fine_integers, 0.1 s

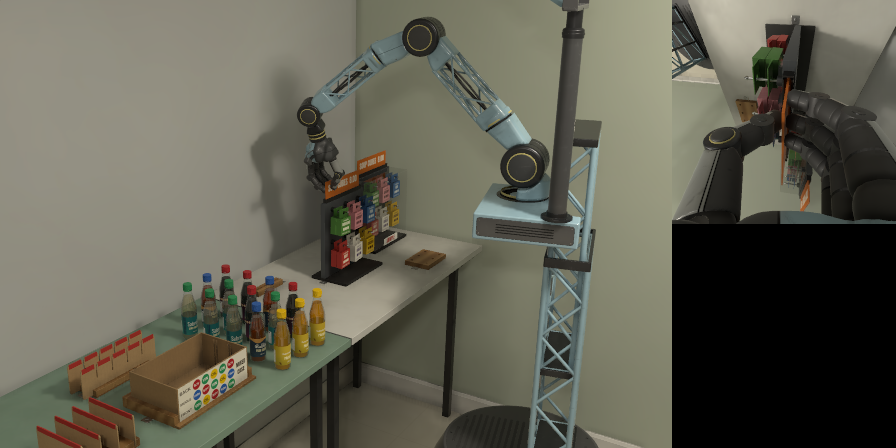R 731 -85 1149, -17 -23 -96, 96 -26 -11, 0, tips 0 -10 174, 30 11 173, 0 11 172, -30 11 173. Base. Camera -190 2467 1901, 32 -90 -31, -94 -33 0
73108,-8485,114930,23954,18566,-4340,0,0,-1035,17392,3034,1077,17252,0,1098,17220,-3034,1102,17272,0,0,0

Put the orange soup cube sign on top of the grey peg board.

73123,-8478,114614,23949,18551,-4336,0,0,-13,16983,3034,301,16875,0,371,16855,-3034,353,16947,-11,0,0
